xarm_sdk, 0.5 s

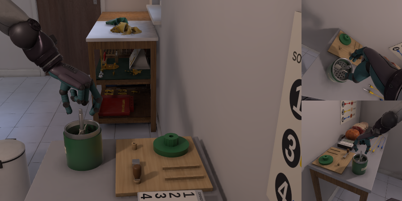R 497 69 161, 0 0 -100, 99 -16 0, 47, tips 15 16 124, 24 78 126, 7 78 125, -10 40 60, -22 40 54. Camera 573 -767 515, 12 92 -37, 99 -13 0
arm.set_servo_cartesian([496.5, 69.4, 160.8, 179.8, 0.1, 80.6])
arm.set_gripper_position(419)
arm.move_thumb(14.6, 15.6, 124.3)
arm.move_index(23.9, 77.8, 125.6)
arm.move_middle(6.5, 78.0, 125.2)
arm.move_ring(-10.1, 40.4, 60.2)
arm.move_little(-21.7, 40.4, 54.2)

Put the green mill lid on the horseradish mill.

arm.set_servo_cartesian([554.7, 73.3, 252.5, 179.8, -0.2, 91.0])
arm.set_gripper_position(467)
arm.move_thumb(14.7, 12.2, 124.3)
arm.move_index(23.6, 80.6, 125.6)
arm.move_middle(6.5, 80.9, 125.3)
arm.move_ring(-10.0, 39.9, 65.4)
arm.move_little(-21.4, 39.7, 58.2)
